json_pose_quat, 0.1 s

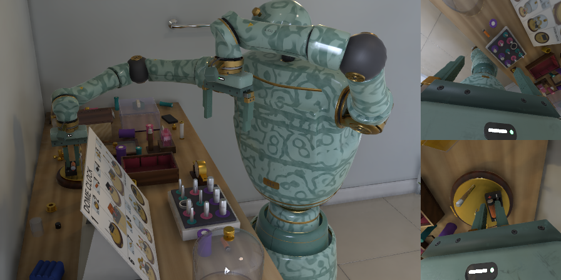R 510 -549 810, 0 0 -100, 86 -52 0, 19. L 413 20 1092, 0 0 -100, 0 -100 0, 110. Base. Camera 1188 650 1493, -68 -60 -42, -66 75 1
{"right": {"position": [0.510, -0.549, 0.810], "rotation": [0.001, -0.871, -0.491, -0.002], "gripper": 0.019}, "left": {"position": [0.413, 0.020, 1.092], "rotation": [0.001, 1.000, 0.001, 0.002], "gripper": 0.110}, "base": [0.000, 0.000, 0.000]}

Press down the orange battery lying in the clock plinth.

{"right": {"position": [0.511, -0.553, 0.812], "rotation": [0.000, -0.871, -0.491, 0.001]}}
